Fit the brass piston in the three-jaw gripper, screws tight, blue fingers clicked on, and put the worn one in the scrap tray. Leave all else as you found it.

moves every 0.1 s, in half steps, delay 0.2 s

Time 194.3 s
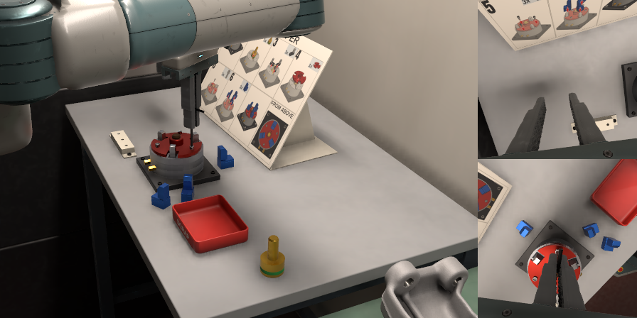C529 R475651566500600500461500408004e517564495 L454649635500600500535500406039e369586629

R500500497500362500500
R500500497500362500500
R500502497500362500500
R499502498502362499500
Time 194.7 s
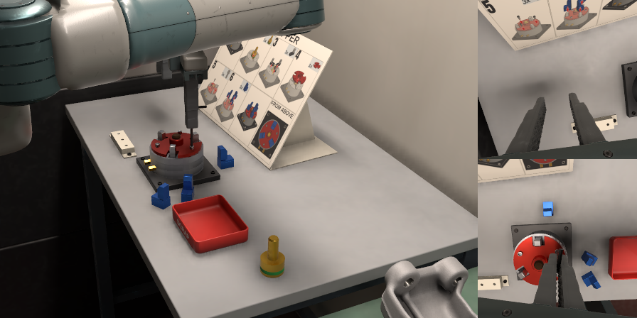C529 R475651566500600500542500409004e517563495 L454649635500600500535500407039e369587629

R499502498502362499500e495498506
R499502498502362499500
R500502497500362500500
R500502497500362500500
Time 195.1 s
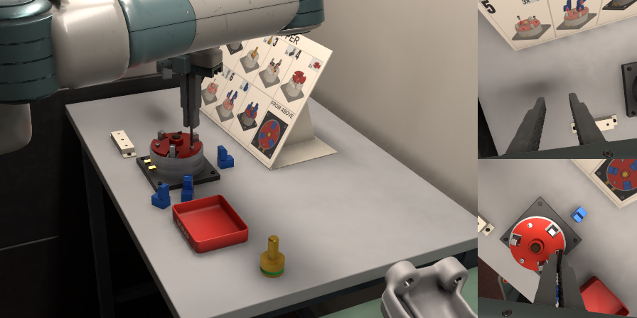C529 R475651566500600500596500472004e517563495 L454649635500600500535500406039e369585628

R500502497502390499500
R500502497502436499500
hold
hold
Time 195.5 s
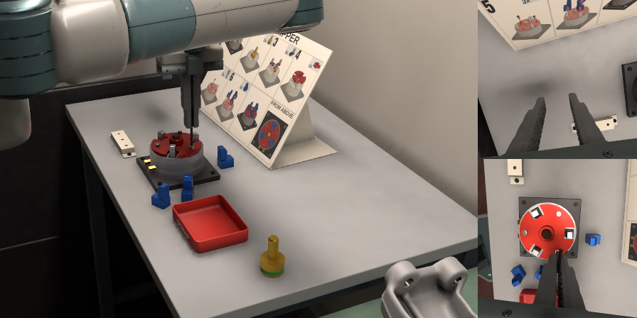C529 R475651566500600500592500538004e517563495 L454649635500600500535500406039e369585628

hold
R500500497500502500500
R500496497500510500500
R500490497502526499500
R500490497500564497500
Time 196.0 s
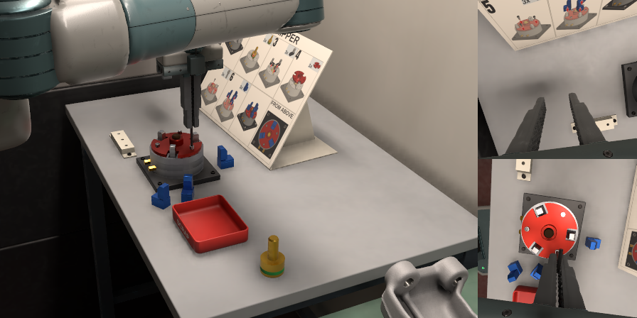C529 R475651566500600500592500540004e517563495 L454649635500600500535500406039e369585628

R499490498500600500500
R498494497500624500500
R500498497500632500500
R500498497500634500500
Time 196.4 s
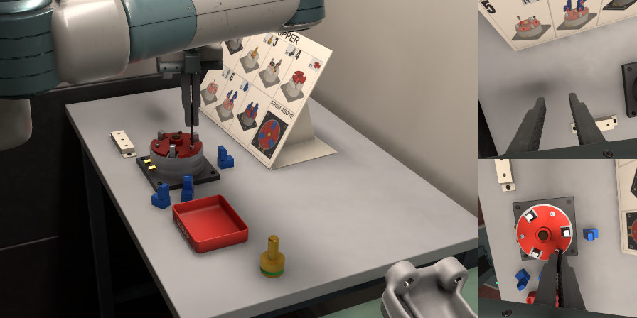C529 R475650566500600500600500498004e517562495 L454649635500600500535500406039e369585628

R500498497500634500500
R499498496500634500500e500500500
R499498496500634500500
R499498496500634500500
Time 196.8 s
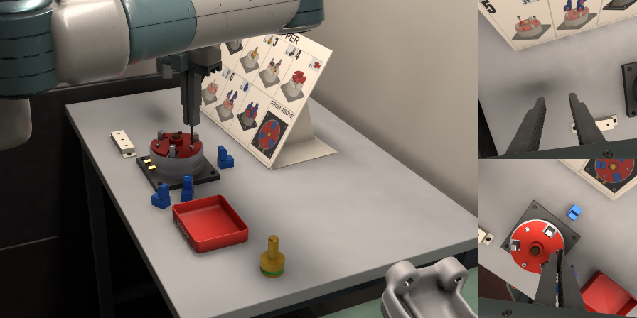C529 R475650566500600500566500425004e517563495 L454649635500600500535500407039e369586628

R499498496500634500500
R499498496500634500500
R499498496500634500500
R500498497500634500500
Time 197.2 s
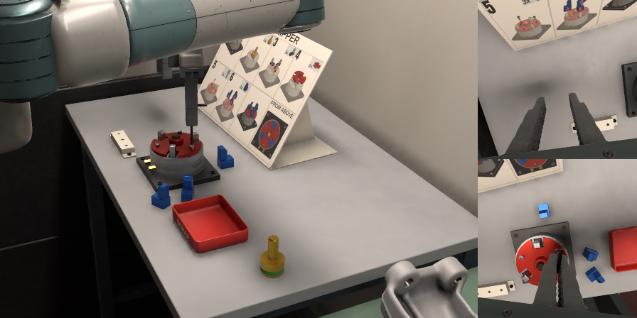C529 R475650566500600499490499401004e517563495 L454649635500600500535500406039e369586629

R500498497500634500500
R500498497502634499500
R498498497502634499500
R498498497500634500500
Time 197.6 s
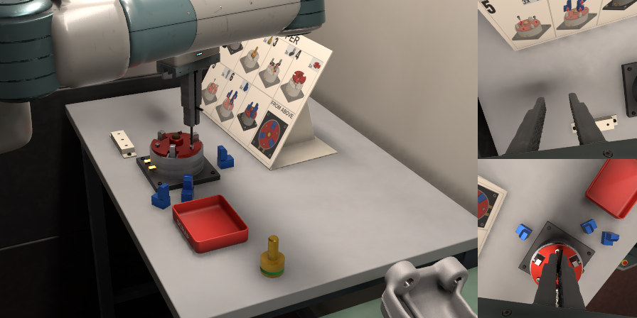C529 R475650566499600499426499432004e518563494 L454649635500600500535500407039e369586629

R498498497500636500500e498502501
R498498497500636500500
R499498498500634500500
R498500497500634500500
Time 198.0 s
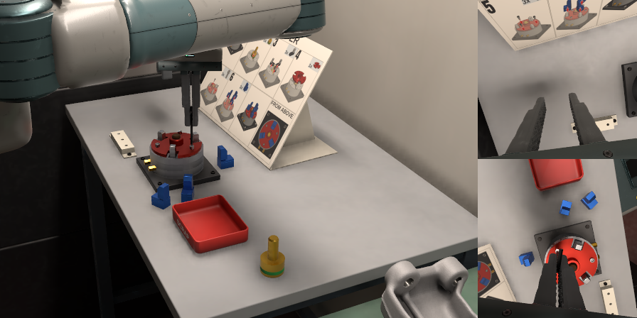C529 R475650566500600500402500519004e518564494 L454649635500600500535500406039e369585628

R500498497500634500500
R500498497500634500500
R500498497500634500500e496502505
R499498498499632498500
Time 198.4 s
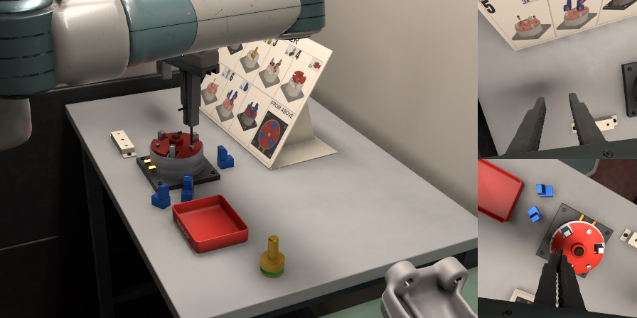C529 R475650566500600500448499585004e518565494 L454649635500600500535500406039e369585628

R499502498499598498500
R498508497500550500500
R499508496500480500500
R499504496500420500500
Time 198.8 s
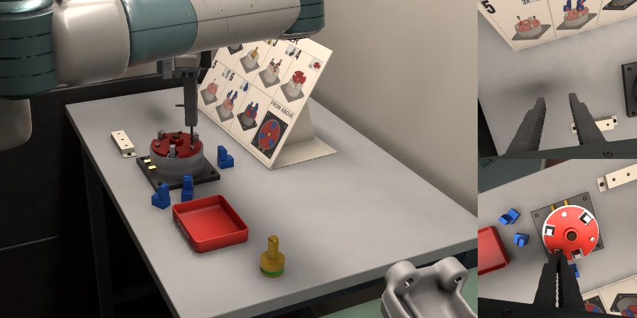C529 R475650566500600500516500599004e518565494 L454649635500600500535500406039e369585628

R499502496500382500500
R499502496500366500500
R502502496500362500500
R502502496500360500500
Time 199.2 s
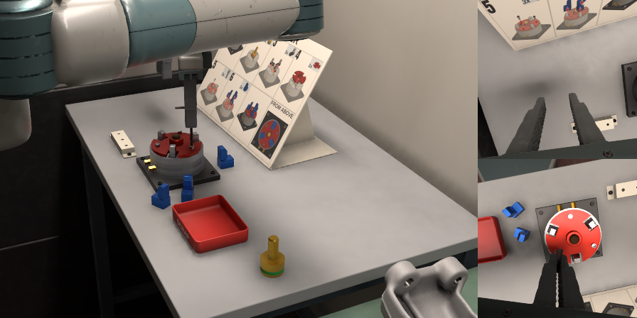C529 R475651566500600500480500598004e518565494 L454649635500600500535500407039e369585628

R502502496500360500500
R502502496500362500500
R500502497500362500500e496496505
R500502497501362502500
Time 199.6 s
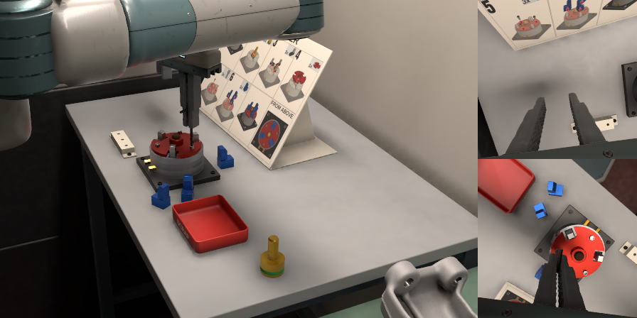C529 R475651566500600500409500541004e518565494 L454649635500600500535500406039e369585628

R500502497503360500500
R500502497503360500500
R500502497500362500500
R500502497500362500500
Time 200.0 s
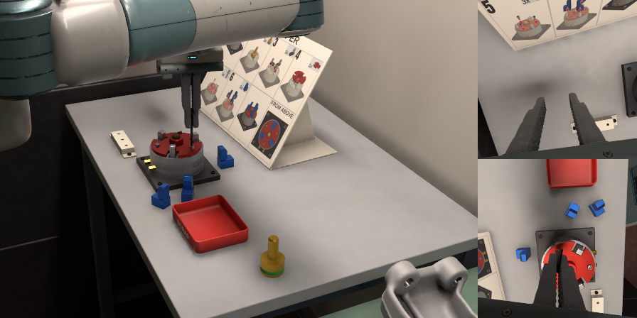C529 R475651566500600500409500459004e518564494 L454649635500600500535500406039e369585628

R500502497500362500500
R500502497500360500500
R500502497500360500500e495494506
R500502497500362500500
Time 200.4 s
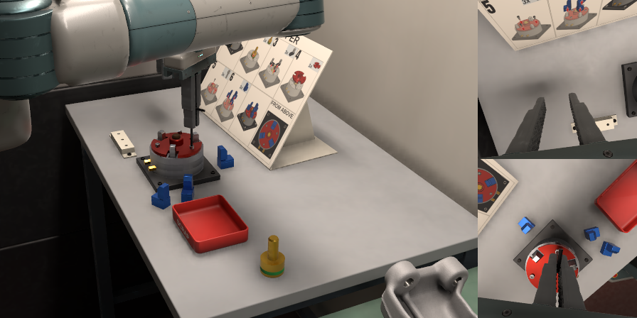C529 R475651566500600500470499405004e517564495 L454649635500600500535500406039e369585628

R500502497502362499500
R500502497502362499500
R500500497502360499500
R500502497500362500500
